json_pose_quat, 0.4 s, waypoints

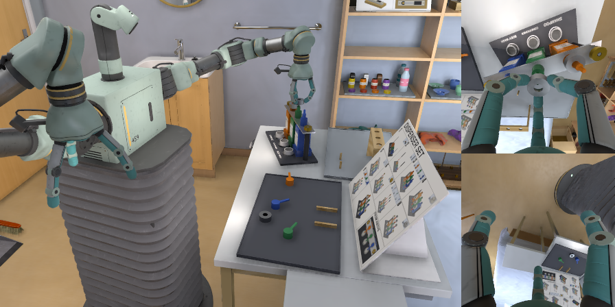R 278 -418 1175, 0 0 -100, 0 100 0, 142, tips 0 -82 147, 71 41 147, -71 41 147. L 464 557 1015, 1 1 -100, -65 76 0, 34, tips 0 25 146, 21 -12 146, -22 -12 146. Base. Camera 764 -868 1537, -35 81 -47, 93 38 -2
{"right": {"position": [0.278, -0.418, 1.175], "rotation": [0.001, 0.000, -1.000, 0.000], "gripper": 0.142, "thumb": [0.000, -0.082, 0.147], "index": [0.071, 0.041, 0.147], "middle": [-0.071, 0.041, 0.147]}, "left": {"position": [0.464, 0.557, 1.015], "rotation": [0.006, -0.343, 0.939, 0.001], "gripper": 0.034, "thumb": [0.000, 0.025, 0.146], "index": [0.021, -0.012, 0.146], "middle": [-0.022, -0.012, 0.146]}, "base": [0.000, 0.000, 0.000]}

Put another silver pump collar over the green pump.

{"right": {"position": [0.279, -0.418, 1.175]}, "left": {"position": [0.464, 0.556, 1.003], "rotation": [0.006, -0.344, 0.939, 0.000], "gripper": 0.019, "thumb": [0.000, 0.017, 0.143], "index": [0.010, -0.006, 0.142], "middle": [-0.011, -0.007, 0.141]}}
